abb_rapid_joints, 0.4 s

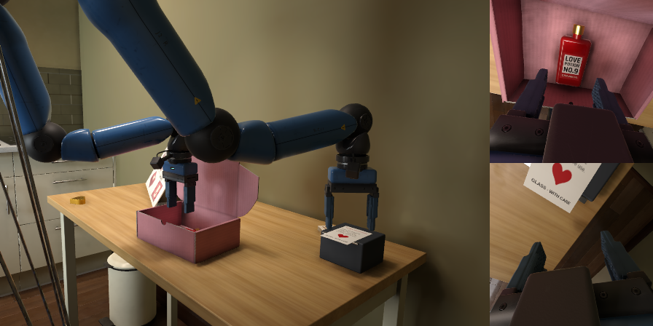R joints 23 29 73 -2 -100 -60, 562 -432 136, 0 -4 -100, 60 -80 3, 80. L joints -29 11 94 0 -104 29, 450 11 105, 2 0 -100, 0 -100 0, 65. Torso joints 769. Base. Camera -183 -763 390, 75 64 -16, 66 -75 3
T_ROB_R: MoveAbsJ [23.3,28.6,72.8,-2.2,-100.4,-60.3], vmax, fine, tool0;
T_ROB_R: g_MoveTo 79.6;
T_ROB_L: MoveAbsJ [-29.1,10.6,94.2,-0.4,-103.8,28.8], vmax, fine, tool0;
T_ROB_L: g_MoveTo 64.8;
Set_torso [769.3];
Set_base [0.0,0.0,0.0];

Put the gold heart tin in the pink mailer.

T_ROB_R: MoveAbsJ [23.4,28.6,72.8,-2.2,-100.4,-60.3], vmax, fine, tool0;
T_ROB_L: MoveAbsJ [-16.1,4.8,104.1,-0.4,-108.6,11.6], vmax, fine, tool0;
T_ROB_L: g_MoveTo 87.8;
Set_base [-0.1,0.0,0.0];
